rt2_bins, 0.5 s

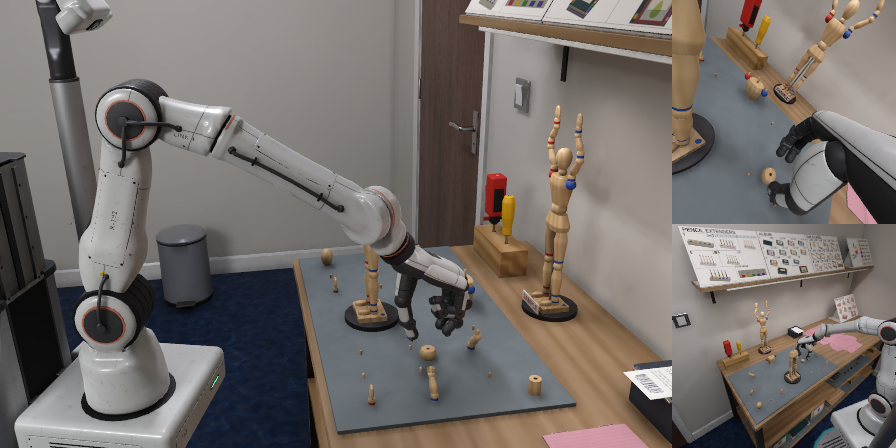R 612 157 77, 0 0 -100, 85 53 -1, 46, tips 21 33 176, 33 100 178, 9 100 178, -14 57 94, -31 55 85. Camera 626 -925 697, -16 92 -35, 99 16 -3

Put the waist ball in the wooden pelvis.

0 128 128 115 128 128 130 169 128 128 128 128 128 128 128 128 128 128 128 128 128 128 128
